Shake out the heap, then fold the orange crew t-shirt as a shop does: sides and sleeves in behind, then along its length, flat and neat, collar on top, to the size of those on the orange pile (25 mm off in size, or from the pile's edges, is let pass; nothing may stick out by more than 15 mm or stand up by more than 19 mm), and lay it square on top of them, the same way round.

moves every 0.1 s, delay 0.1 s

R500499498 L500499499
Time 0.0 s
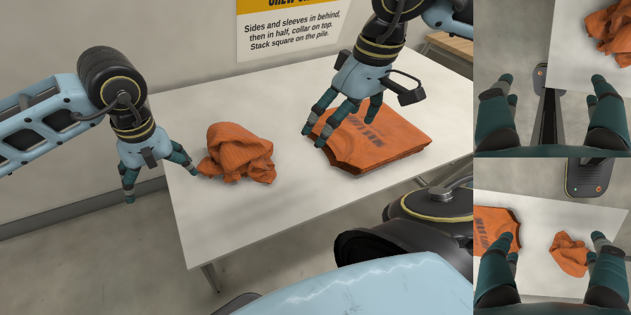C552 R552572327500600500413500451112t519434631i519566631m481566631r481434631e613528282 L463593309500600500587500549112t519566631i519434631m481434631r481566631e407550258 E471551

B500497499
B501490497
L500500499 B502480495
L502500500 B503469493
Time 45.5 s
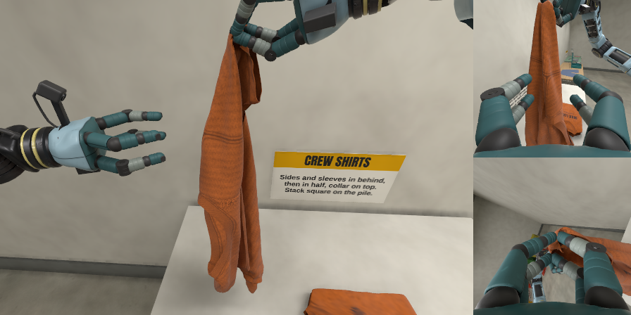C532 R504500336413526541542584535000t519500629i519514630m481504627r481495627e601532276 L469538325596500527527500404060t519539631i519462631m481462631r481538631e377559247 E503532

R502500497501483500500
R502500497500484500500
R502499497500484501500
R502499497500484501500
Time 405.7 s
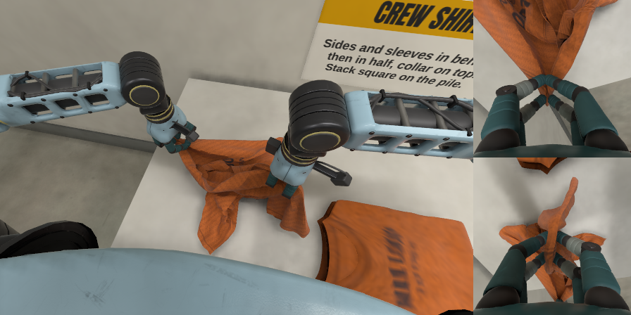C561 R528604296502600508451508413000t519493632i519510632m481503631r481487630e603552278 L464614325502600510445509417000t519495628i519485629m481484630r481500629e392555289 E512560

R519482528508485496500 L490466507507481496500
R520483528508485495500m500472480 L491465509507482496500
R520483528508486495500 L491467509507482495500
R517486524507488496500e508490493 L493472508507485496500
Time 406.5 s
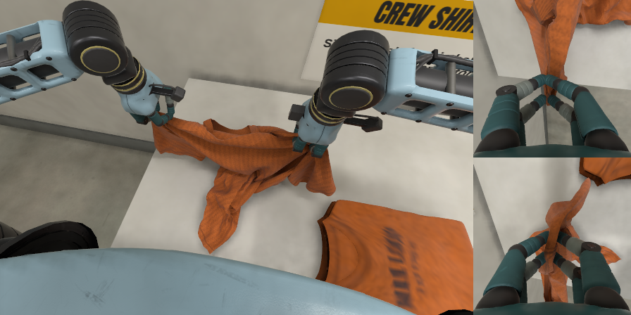C561 R539594314505597524480525405000t519493632i519510631m481503631r481487630e608545274 L458594331505597525480526405000t519495628i519485629m481484630r481500629e387549283 E512560

hold
hold
hold
hold
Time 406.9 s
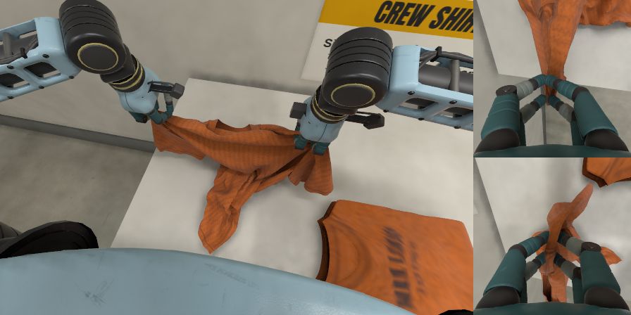C561 R540594315505597525481525405000t519493632i519510631m481503631r481487630e608545274 L458594331505597525481526405000t519495628i519485629m481484630r481500629e387549283 E512560

hold
R500498498 L500497499e500494501
R500493499e500494500 L500493499e501491501
R500486499e500487500 L500486499e501485500
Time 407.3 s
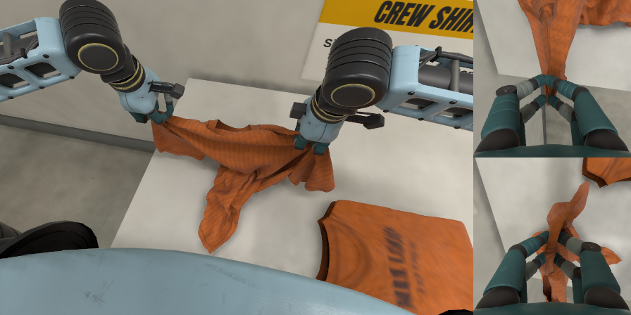C561 R540594315505597525481526405000t519493632i519510631m481503631r481487630e608545274 L458594331505597525481526405000t519495628i519485629m481484630r481500629e387549283 E512560

R500479499e500481500 L500479499e501481501
R500473498e500476500 L500473498e502477501
R501472498e500475500 L501471498e501476502
R501472498e500475500 L501472498e501476502
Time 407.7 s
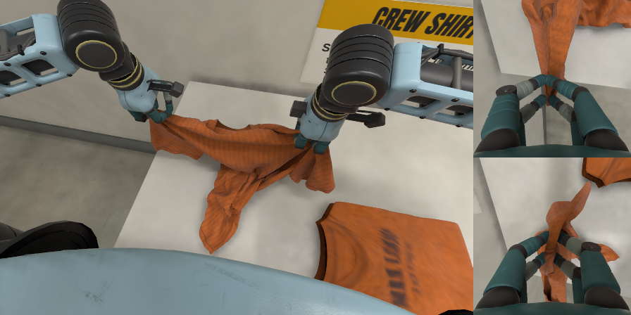C561 R540593315505597525481526405000t519493632i519510631m481503631r481487630e608544274 L458593331505597525481526405000t519495628i519485629m481484630r481500629e387548283 E512560

R501475499e500477500 L501475499e501477502
R501478499e500479500 L500478499e501479501
R500479499e499479501 L500478499e501480501
R500478499e500478500 L500478499e501478501
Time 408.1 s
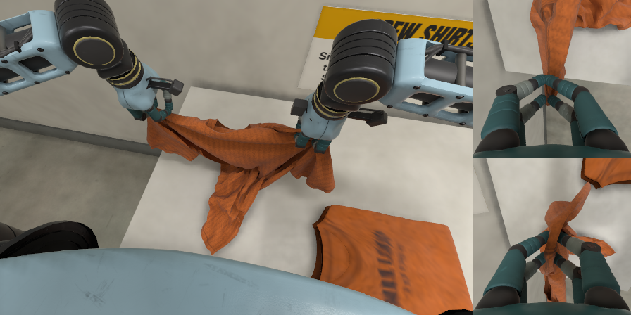C561 R540592315505597525481525405000t519493632i519510631m481503631r481487630e608544274 L458592331505597525481526405000t519495628i519485629m481484630r481500629e387548283 E512560

R500478499e499478501 L501478499e501478501
R501476499e500477500 L501476499e501477501
R501474498e500475500 L501473498e501475501
R501472498e500473500 L500472498e501473501
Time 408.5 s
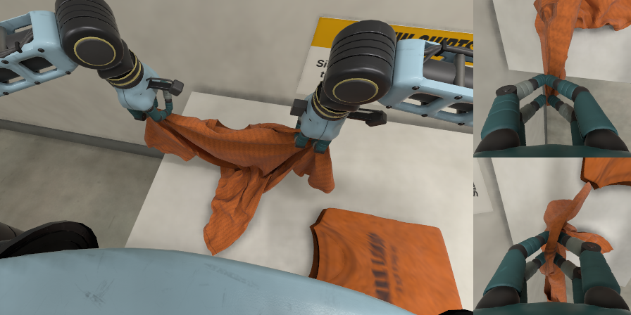C561 R540592315505597525481526405000t519493632i519510631m481503631r481487630e608544274 L458592331505597525481526405000t519495628i519485629m481484630r481500629e387548283 E512560

R501471498e500472500 L500471498e501472501
R500472498e500473500 L500472499e501472501
R500472499e500474500 L500472499e501473501
R500477499e499477501 L500476499e501476501
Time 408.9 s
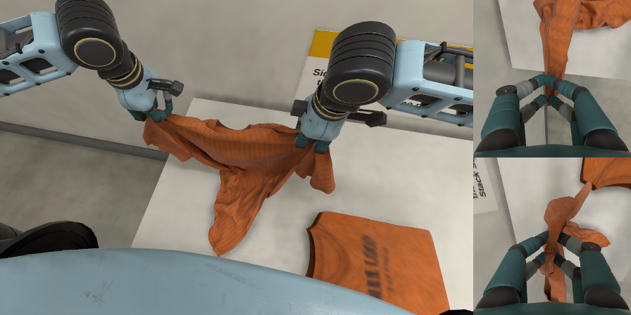C561 R540592315505597525481526405000t519493632i519510631m481503631r481487630e608544274 L458592331505597525481526405000t519495628i519485629m481484630r481500629e387548283 E512560

R501476499e500477500 L501476498e501478501
R501476499e500476500 L501476499e501477501
R501473498e500474500 L501473498e501474502
R501474498e500474500 L500474498e501474501
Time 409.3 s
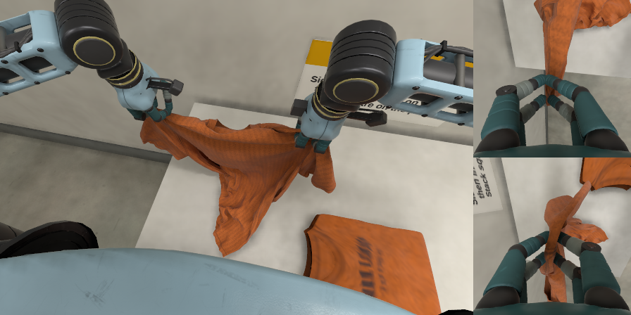C561 R540592315505597525481526405000t519493632i519510631m481503631r481487630e608544274 L458592331505597525481526405000t519495628i519485629m481484630r481500629e387548283 E512560

R500477498e500476500 L500477498e501475500
R500483498e500479500 L500483498e501478500
R500489499 L501489499
hold
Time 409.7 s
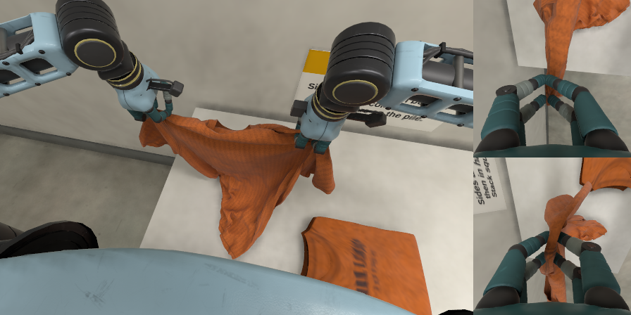C561 R540593315505597525481526405000t519493632i519510631m481503631r481487630e608544274 L458593331505597525481526405000t519495628i519485629m481484630r481500629e387548283 E512560

R501498499
hold
hold
L500499498
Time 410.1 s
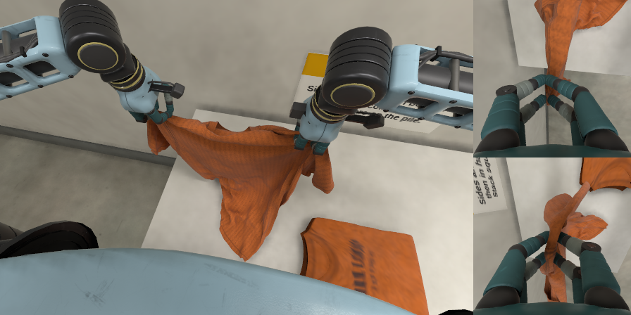C561 R540594315505597525481525405000t519493632i519510631m481503631r481487630e608545274 L458594331505597525481526405000t519495628i519485629m481484630r481500629e387548283 E512560

hold
hold
hold
hold
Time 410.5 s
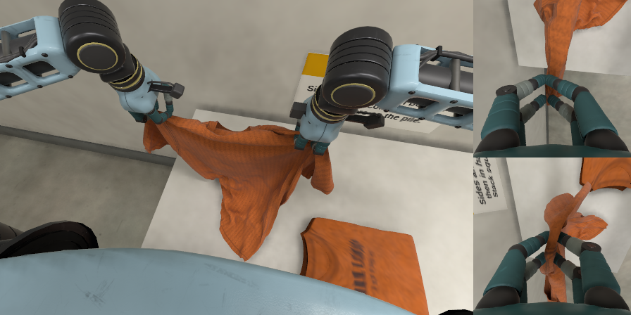C561 R540594315505597525481526405000t519493632i519510631m481503631r481487630e608544274 L458594331505597525481526405000t519495628i519485629m481484630r481500629e387548283 E512560

hold
hold
hold
hold
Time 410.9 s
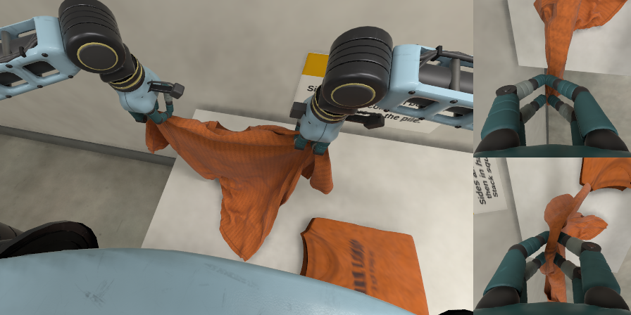C561 R540594315505597525481526405000t519493632i519510631m481503631r481487630e608544274 L458594331505597525481526405000t519495628i519485629m481484630r481500629e387548283 E512560

hold
hold
hold
hold
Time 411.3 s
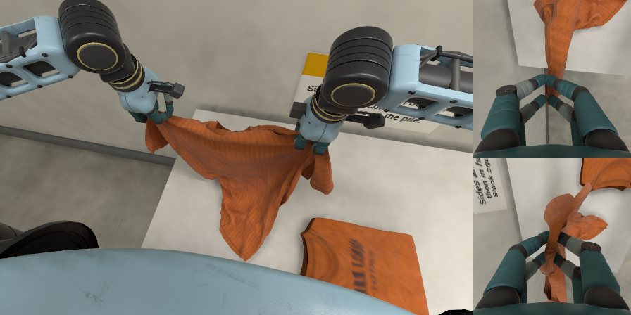C561 R540594315505597525481526405000t519493632i519510631m481503631r481487630e608544274 L458594331505597525481526405000t519495628i519485629m481484630r481500629e387548283 E512560

hold
R501492500503499499500 L501492501504500500500
R502484503507499498500 L501483503507500499500
R503471506512500497500 L501471506512500498500
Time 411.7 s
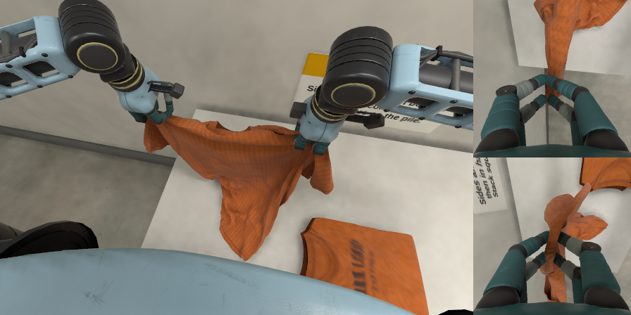C561 R540593315505597526481526405000t519493632i519510631m481503631r481487630e608544274 L458593331505596526481527405000t519495628i519485629m481484630r481500629e387548283 E512560

R504462508516500497500 L501462508515500497500
R504456509518500496500 L501457510518500497500
R504454510519500496500 L501455511519500497500
R504454510519500496500 L501454511520500497500
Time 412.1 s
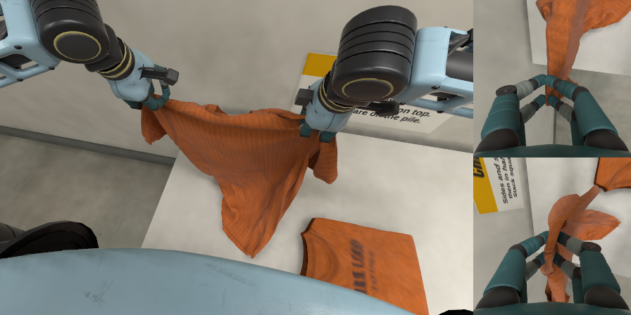C561 R541582318508591540482541411000t519493632i519510631m481503630r481487630e609540273 L459583334508591540482541411000t519495628i519485629m481484630r481500629e386546280 E512560

R505454511519500496500 L501454511519500496500
R505454510519499496500 L501453511519500496500
R505453510520500496500 L502453510519500496500
R505453509520500496500 L502453510519500496500
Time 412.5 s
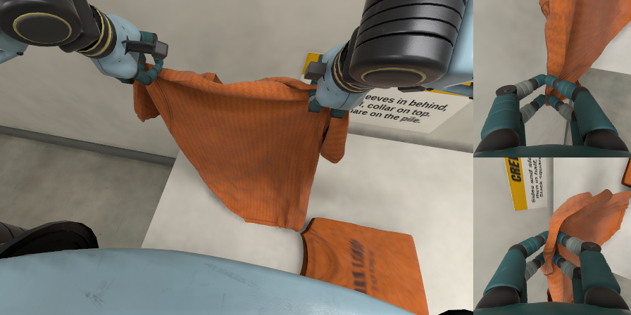C561 R542567322512580559485560421000t519493632i519509631m481503630r481487630e609534271 L459567339511580559484560422000t519495628i519485629m481484630r481499629e385544278 E512560

R504453509519500496500 L501453510519500496500
R504454509518500496500e500482494 L501453510519500496500
R504453509518500496500 L501453510519500497500
R504453509519500496500 L501453509519500497500
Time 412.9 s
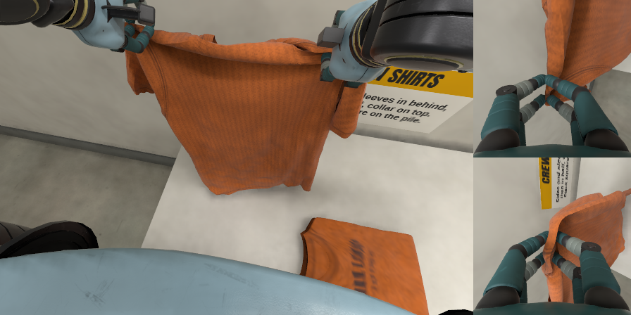C561 R543552326514565574488576436000t519493632i519509631m481503630r481487630e609528270 L459552343515565574487576436000t519495628i519485629m481484630r481499629e384543277 E512560

R505454508519500496500 L501454509518500497500
R504460507516500497500 L501460507516500497500
R503468505513500497500 L501468505513500497500
R502481502508500498500i500468480 L501480502
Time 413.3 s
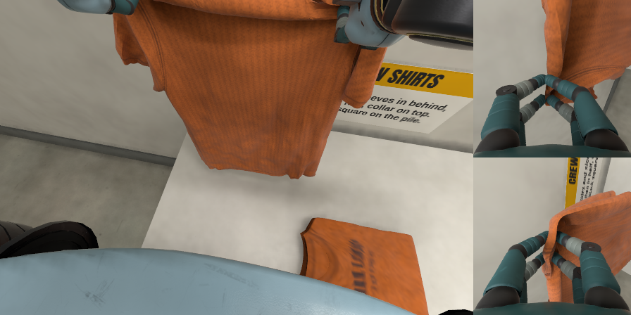C561 R545537330517548586491587452000t519493632i519509631m481503630r481486631e609524268 L459537347517549586490587452000t519495628i519485629m481484630r481499629e384542277 E512560

R501490500
hold
hold
R501500498
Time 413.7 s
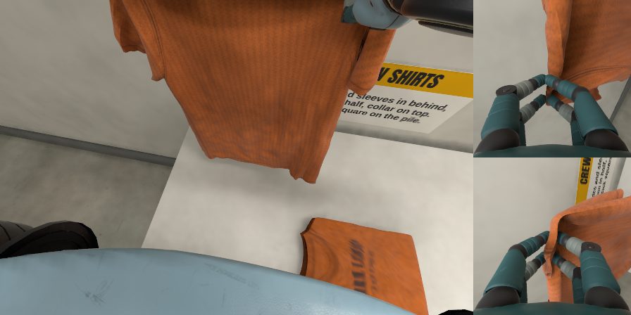C561 R545531331517542589492591458000t519493632i519509631m481503630r481486631e609522267 L460532348518542589492591459000t519495628i519485629m481484630r481499629e385541277 E512560

hold
hold
hold
L500499497
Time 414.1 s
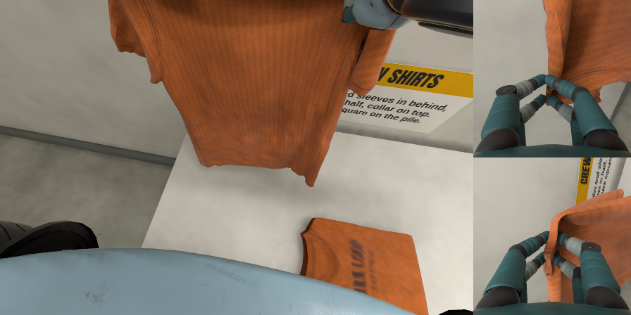C561 R545532331517542589492591458000t519493632i519509631m481503630r481486631e609523267 L460532348518542589492591459000t519495628i519485629m481484630r481499629e384541277 E512560

R501500497
hold
L501499498
hold
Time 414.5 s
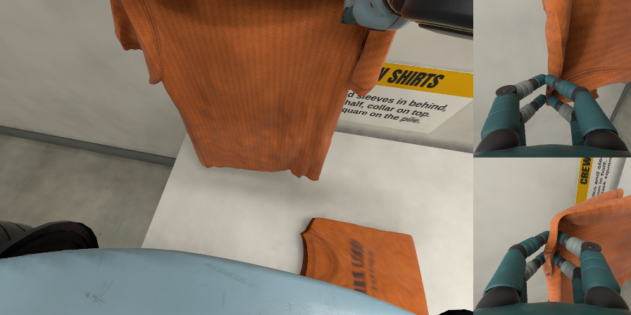C561 R545532331517542589492591458000t519493632i519509631m481503630r481486631e609523267 L459532348518542589492591459000t519495628i519485629m481484630r481499629e384541277 E512560

hold
hold
hold
hold
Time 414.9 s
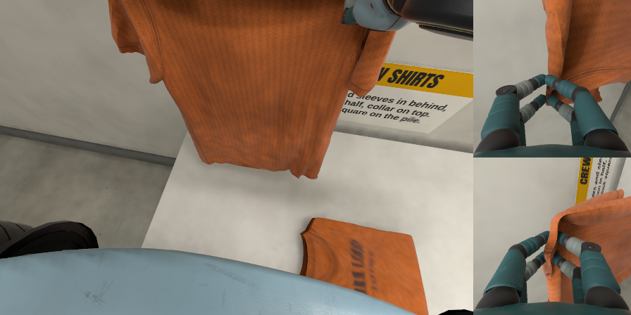C561 R545532331517542589492591458000t519493632i519509631m481503630r481486631e609523267 L460532348518542589492591459000t519495628i519485629m481484630r481499629e384541277 E512560

hold
hold
hold
hold
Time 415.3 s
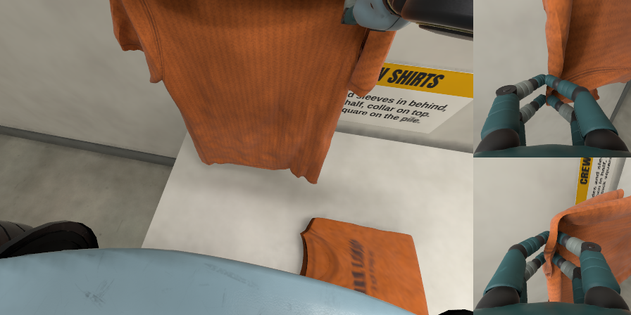C561 R545532331517542589492591458000t519493632i519509631m481503630r481486631e609523267 L460532348518542589492591459000t519495628i519485629m481484630r481499629e384541277 E512560

hold
B499500500
B493501500
B485501500
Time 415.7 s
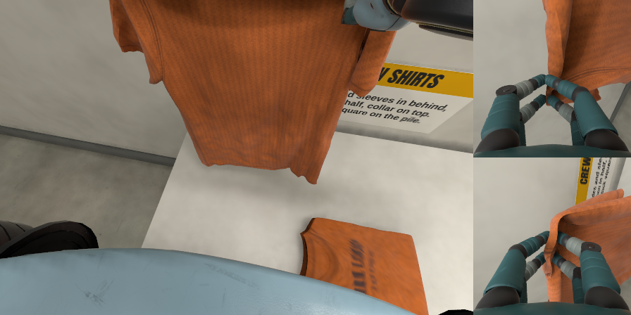C561 R545532331517542589492591458000t519493632i519509631m481503630r481486631e609523267 L460532348518542589492591459000t519495628i519485629m481484630r481499629e384541277 E512560

B476502500
B468503500
B460504500
B453505500
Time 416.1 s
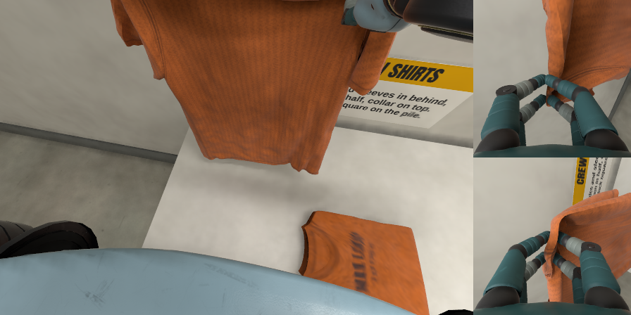C561 R545532330517542589492591458000t519493632i519509631m481503630r481486631e608522265 L459532347518542589491591458000t519495628i519485629m481484630r481499629e384541275 E512560

B447505500
B442505500
B437506500
R501499498 B432507500
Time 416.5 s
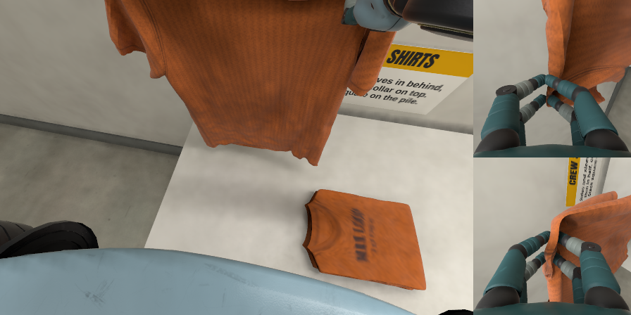C561 R545532330517542589492591458000t519493632i519509631m481503630r481486631e609522266 L459532347518542589492591459000t519495628i519485629m481484630r481499629e384541276 E512560

B429507500
B428507500
B427507500
B427507500
